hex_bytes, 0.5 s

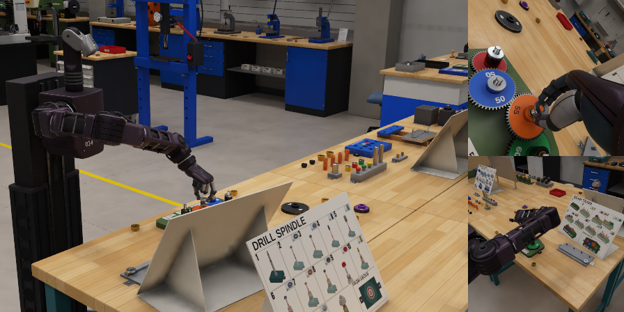R -87 714 1885, 1 100 0, 96 -1 -29, 22, tips 13 21 105, 20 56 106, 5 56 105, -9 36 47, -19 35 43. Base. Camera 1671, 0 29 96, 100 -2 0

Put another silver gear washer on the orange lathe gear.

7F67FC84C800800800E93800800800800800800800800800800800800800800800800800800
